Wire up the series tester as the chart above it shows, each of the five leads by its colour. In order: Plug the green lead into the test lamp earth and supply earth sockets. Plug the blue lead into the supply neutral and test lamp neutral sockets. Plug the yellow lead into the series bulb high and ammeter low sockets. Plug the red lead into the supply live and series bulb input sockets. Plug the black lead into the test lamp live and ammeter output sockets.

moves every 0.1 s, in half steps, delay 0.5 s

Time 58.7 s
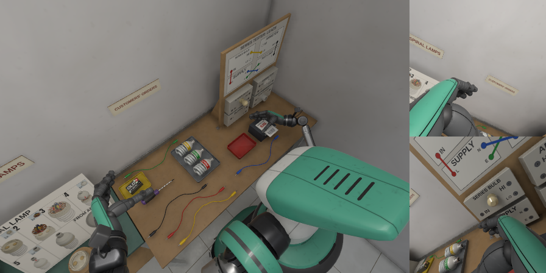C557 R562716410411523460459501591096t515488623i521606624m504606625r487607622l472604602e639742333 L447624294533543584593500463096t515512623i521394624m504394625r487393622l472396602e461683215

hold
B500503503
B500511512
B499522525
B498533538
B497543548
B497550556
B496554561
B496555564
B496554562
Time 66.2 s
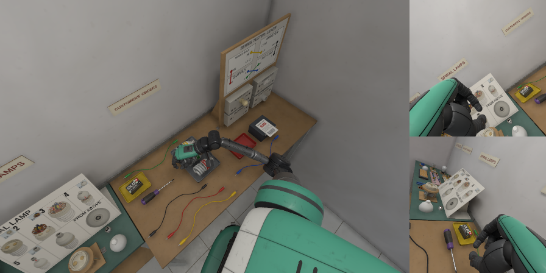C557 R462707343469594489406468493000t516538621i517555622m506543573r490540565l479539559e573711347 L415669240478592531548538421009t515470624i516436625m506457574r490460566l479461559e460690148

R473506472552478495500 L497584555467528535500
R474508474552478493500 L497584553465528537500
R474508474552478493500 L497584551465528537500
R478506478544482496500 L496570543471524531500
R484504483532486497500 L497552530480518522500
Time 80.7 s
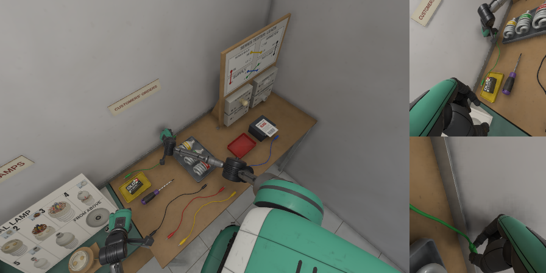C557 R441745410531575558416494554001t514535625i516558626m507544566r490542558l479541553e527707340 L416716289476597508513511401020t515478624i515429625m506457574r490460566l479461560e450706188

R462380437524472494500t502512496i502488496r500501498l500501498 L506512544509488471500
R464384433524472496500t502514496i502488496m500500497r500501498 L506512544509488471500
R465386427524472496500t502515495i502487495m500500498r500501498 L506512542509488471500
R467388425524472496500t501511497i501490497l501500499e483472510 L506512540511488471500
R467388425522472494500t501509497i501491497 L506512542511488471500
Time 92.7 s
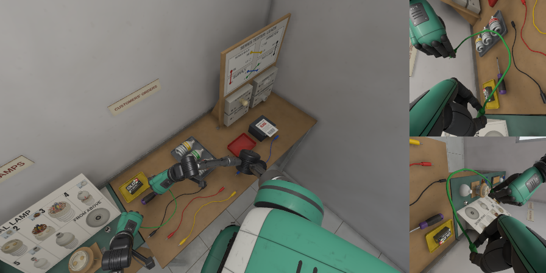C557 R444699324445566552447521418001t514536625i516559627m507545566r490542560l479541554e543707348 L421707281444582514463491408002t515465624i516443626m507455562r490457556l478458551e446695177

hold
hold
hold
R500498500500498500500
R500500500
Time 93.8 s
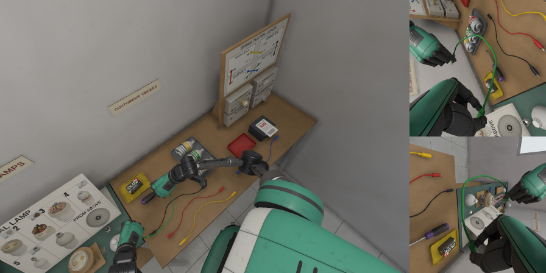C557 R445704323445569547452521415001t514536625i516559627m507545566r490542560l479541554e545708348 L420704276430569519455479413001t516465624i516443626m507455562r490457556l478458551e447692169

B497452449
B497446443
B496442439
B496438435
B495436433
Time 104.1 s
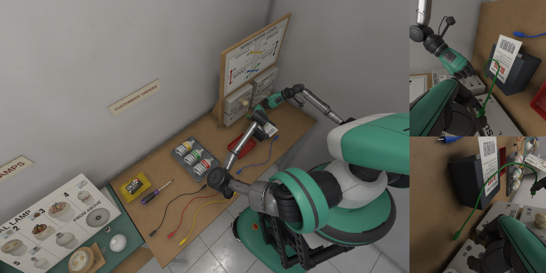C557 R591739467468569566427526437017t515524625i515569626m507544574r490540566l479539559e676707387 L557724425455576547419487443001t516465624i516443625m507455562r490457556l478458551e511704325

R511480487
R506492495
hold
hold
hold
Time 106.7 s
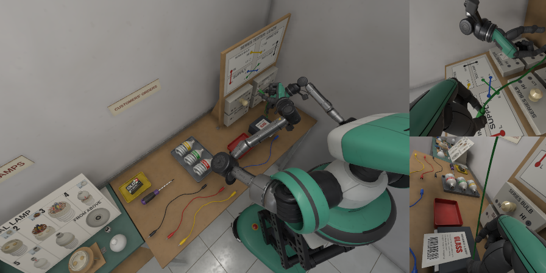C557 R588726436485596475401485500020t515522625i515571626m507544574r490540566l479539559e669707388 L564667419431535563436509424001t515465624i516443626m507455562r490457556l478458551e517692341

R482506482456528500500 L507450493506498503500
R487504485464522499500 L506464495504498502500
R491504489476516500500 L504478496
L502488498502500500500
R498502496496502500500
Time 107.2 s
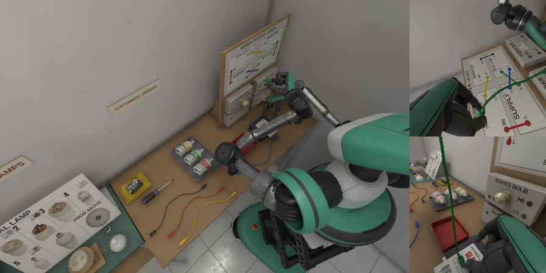C557 R583727430475579444405491530020t515522625i515571626m507544574r490540566l479539559e666710386 L566651417427527563438514422001t515465624i516443626m507455562r490457556l478458551e520684348

R500498500
hold
hold
hold
hold
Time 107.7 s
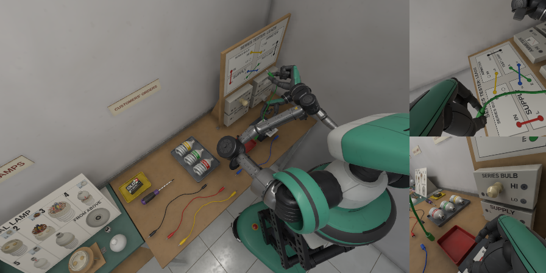C557 R580727427466565431410500544020t515522625i515571626m507544574r490540566l479539559e666713383 L567644416426524563439515422001t515465624i516443626m507455562r490457556l478458551e521681350

hold
hold
R500500500
hold
hold
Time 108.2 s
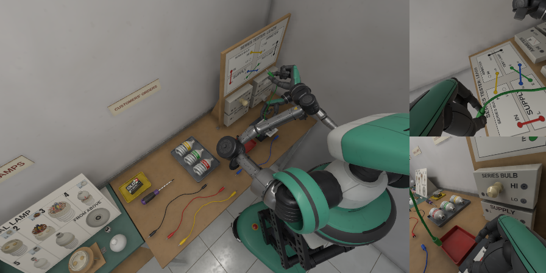C557 R580727427466564431410500544020t515522625i515571626m507544574r490540566l479539559e666713383 L567644416426524563439515422001t515465624i516443626m507455562r490457556l478458551e521681350

hold
hold
hold
hold
hold
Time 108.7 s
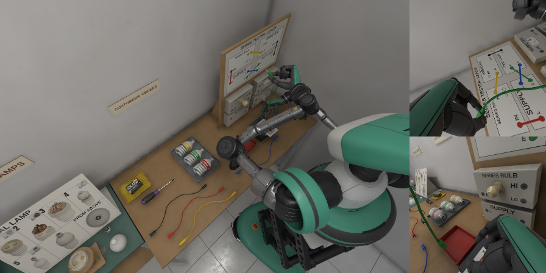C557 R580727427466564431410500544020t515522625i515571626m507544574r490540566l479539559e666713383 L567644416426524563439515422001t515465624i516443626m507455562r490457556l478458551e521681350

hold
hold
hold
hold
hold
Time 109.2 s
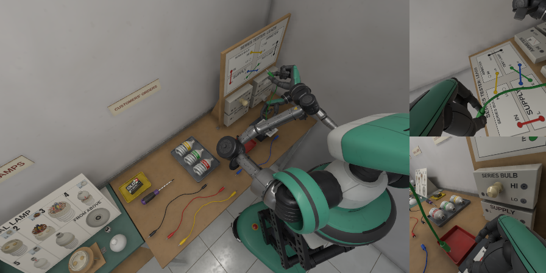C557 R580727427466564431410500544020t515522625i515571626m507544574r490540566l479539559e666713383 L567644416426524563439515422001t515465624i516443626m507455562r490457556l478458551e521681350

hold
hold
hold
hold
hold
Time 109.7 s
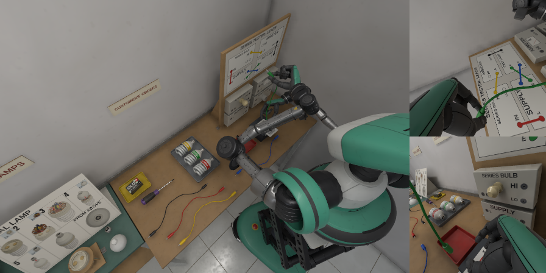C557 R580727427466564431410500544020t515522625i515571626m507544574r490540566l479539559e666713383 L567644416426524563439515422001t515465624i516443626m507455562r490457556l478458551e521681350

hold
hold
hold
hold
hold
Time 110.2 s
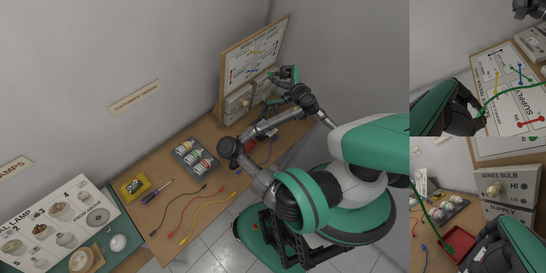C557 R580727427466564431410500544020t515522625i515571626m507544574r490540566l479539559e666713383 L567644416426524563439515422001t515465624i516443626m507455562r490457556l478458551e521681350

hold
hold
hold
Li503515494
hold
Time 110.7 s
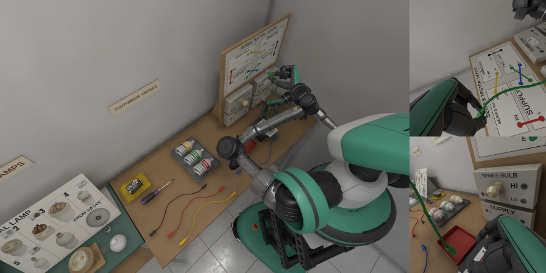C557 R580727427466564431410500544020t515522625i515571626m507544574r490540566l479539559e666713383 L567644416426524563439515422001t515465624i516443626m507455562r490457556l478458551e521681350

hold
hold
hold
R497500490506500499500t500502500i500498500
R494502478512500501500t500506499i500496499
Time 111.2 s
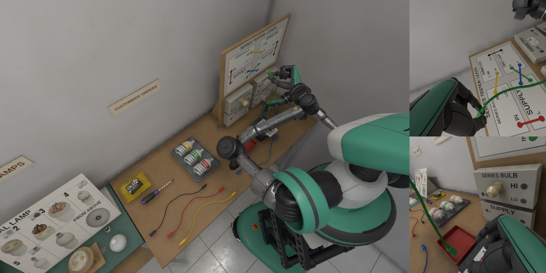C557 R580727427466564431410500544020t515522625i515571626m507544574r490540566l479539559e666713383 L567644416426524563439515422001t515465624i516443626m507455562r490457556l478458551e521681350

R486506459520502502500t500502500i500498500
R483506445524502502500
R479506442520502502500 Lt503486496
R479504452512500501500
R485504469
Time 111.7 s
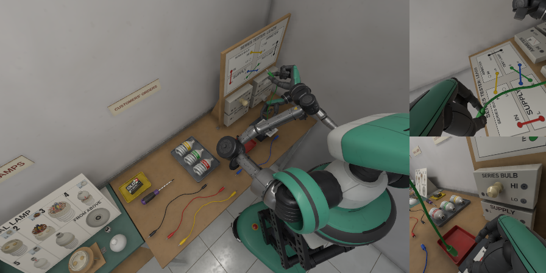C557 R580728426467566433410499544019t515523625i515570625m507544574r490540566l479539559e667714382 L567644416426524563439515422001t515465624i517443625m507455562r490457556l478458551e521681350

R490502483
R495502492 L500500500
hold
hold
hold
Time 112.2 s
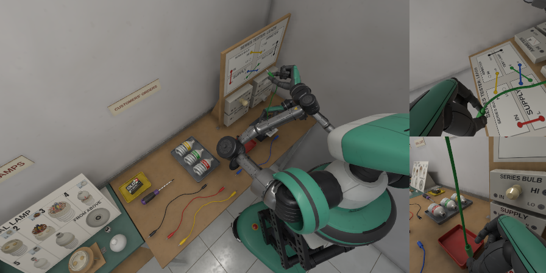C557 R575729414465575444411491544017t515525625i515569626m507544574r490540566l479539559e671720375 L567644416426524563439515422001t516466625i517443625m507455562r490457556l478458551e521681350

R500502502500500498500t500505500i500495500
R499506506500500496500
Rt500505500i500494500
Rt500505500i500494500
R500500500502500500500i500494500
Rt500505500i501494500
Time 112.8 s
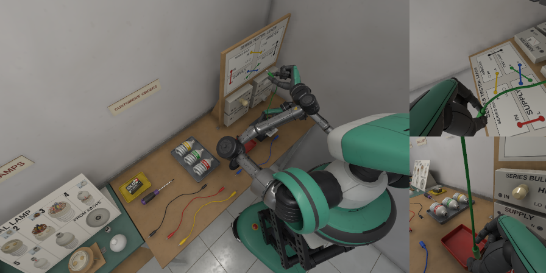C557 R574730413465575443410491544016t515525625i515569626m507544574r490540566l479539559e671721375 L567644416426524563439515422002t516466625i517443625m507455562r490457556l478458551e521681350

Rt500505500i501494500
Rt500501500i501496500
Rt500506498i501493497m500500499r500500499
Rt501511496i502488495m500500497r500500497l500500498
R500498498t501516494i502486494l501500497
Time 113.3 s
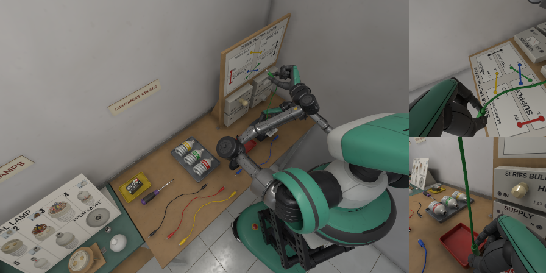C557 R574731414466576444410493544004t515533625i516559626m507544574r490540566l479539559e671720375 L567644416426524563439515422002t516466625i517443625m507455562r490457556l478458551e521681350

Ri502487495m500500497r500500497
Ri502486495m500500497r500500497l501501497
R500498500t502514496m500500497r500500497
R504494504506496499500t501507498i501493497m500500497r500500497l500500498 L498506498498502500500
R511486505516492497500t501508498i501492497m500500497r500500497l500500498 L494514497494504501500
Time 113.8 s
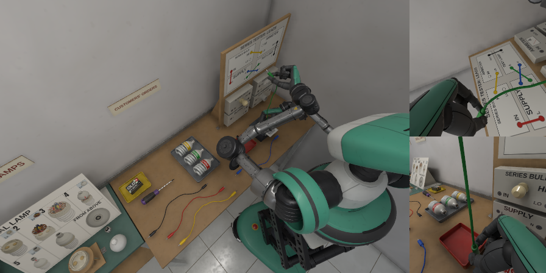C557 R574731414466576444410493544001t515534624i516556625m507544572r490540564l479539558e671720375 L567644416426524563439515422002t516466625i517443625m507455562r490457556l478458551e521681350

R519476508532486493500t500499502i500500502m499499506r500500506l500499505 L486528495488508499500
R527470512543480490500t500500502 L479540494484512499500
R532466515547476490500t500502501l500500505 L473554490480516498500
R532464515549476489500t500506500i501495498 L469564489476518498500
R531464513549476489500t500507500 L467570491474520498500
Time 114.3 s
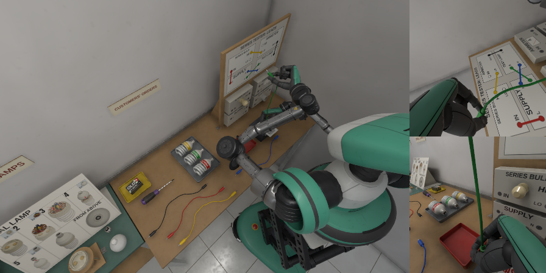C557 R575730414468577445410492542000t515540623i517551624m507544568r490540560l479540554e671719376 L567645416427525563438514423002t516466625i517443625m507455562r490457556l478458551e521682349

R533464513551476489500t500508499 L467572491474520498500t502485495i501514495
R534466515551476487500t501509497i501493498 L471574491474520498500
R531470513551476487500t502516495i502488496m501500497r500500498l500500498 L473576492474520498500
R527470512549474489500t503521493i503483493r500500497l501500497 L477578494476518498500
R525470510549474489500t503521493m500500497r500500497 L480578496476518498500
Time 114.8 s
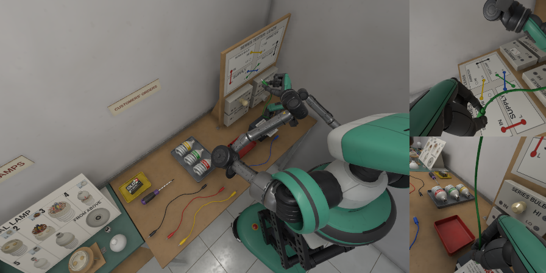C557 R582723418482595474403487522000t514539626i517550625m506543574r490540566l479539560e677714381 L561658414435536567429503429002t516466625i517443625m507455562r490457556l478458551e513689339

R525472510549476489500m500500497r500500497l501501497 L482578498478518498500
R523474510549476487500m500500497r500500497 L482578498478516498500
R523476510549476487500m500500497r500500497l500500498 L484580497478516498500
R523476510551476489500m500500497r500500497l500500498 L486578497478516500500
R523478510549476489500m500500497l500500498 L488568497482514500500
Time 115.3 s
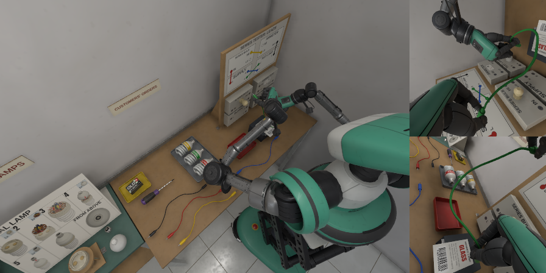C557 R590716423492599514400493496000t513540626i517548625m507543572r490540564l479539557e683708385 L555677412447551567418490443001t516465624i516443626m507455562r490457556l478458551e506696325

R523480510547476490500m500500497r500501497l500501498 L490556497484512499500
R519484508537482493500m500500497l500501498 L492540499488508499500
R512490505526488494500m500501498 L494526501492506499500
R506494501512494497500r499501499l500501499
Rm500501499
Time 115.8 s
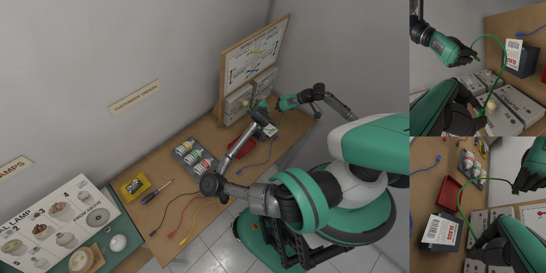C557 R596709427494584554403509476000t513540626i517548625m506543567r491540559l479540554e692704385 L551698411457564563411482458001t516465624i516443626m507455562r490457556l478458551e503699316

R500500500m500501499r499501499l500501499
Rr500502499
hold
hold
R498500500494504503500 L504494500502498500500t500485495
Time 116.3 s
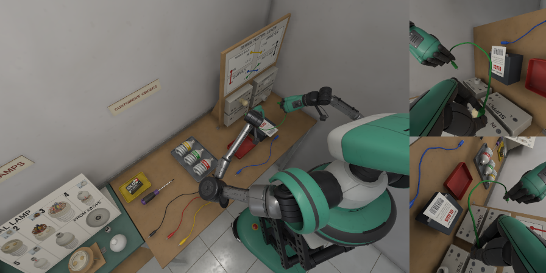C557 R599705430491569572408521468000t513540626i517548625m506544563r490541557l478541551e697702384 L550705411461569561409479465001t517465624i516443626m507455562r490457556l478458551e502699314

R498502498486508505500 L510486503506496501500
R496504498473516509500 L519472508512492501500
R494508501463520509500 L527458512516488501500
R492508503457524512500 L534446515520484500500
R492510501455526512500 L540438518522480502500
R494510501455526512500 L542434520524480502500
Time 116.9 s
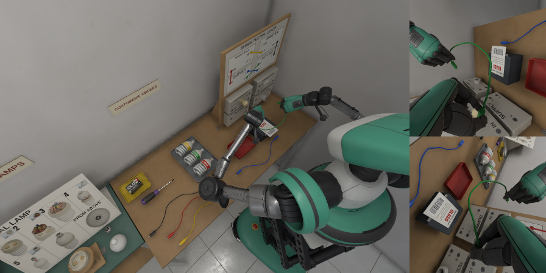C557 R599706430491571570407519469000t513540626i517548625m506545562r490543556l478542551e696702384 L550705411461569561409480464001t516465624i516443626m507455562r490457556l478458551e503699315

R494510501455526512500 L544432520526480502500
R494510501455524514500 L542434518526480502500
R494512501455524514500 L542436518526480502500
R496512500455526512500 L540436520526480502500
R496514502455526512500 L542434520526480502500
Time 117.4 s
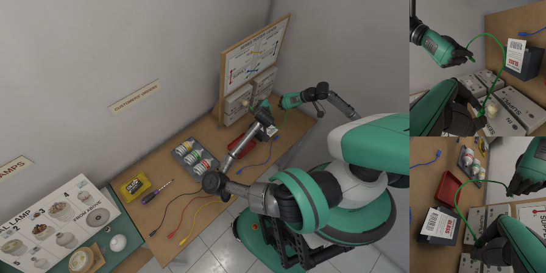C557 R598709429495590544401502484000t513540626i517548625m506545562r490543556l478542551e690704385 L558692415452558565415485450001t516465624i516443626m507455562r490457556l478458551e508700325

R494514503455526512500 L542434520524480502500
R496514502455524512500 L542434520524480502500
R496514500455524512500 L540436518522482502500
R496516500457526512500 L538438517520484500500
R496516498457526512500 L535440513516486501500
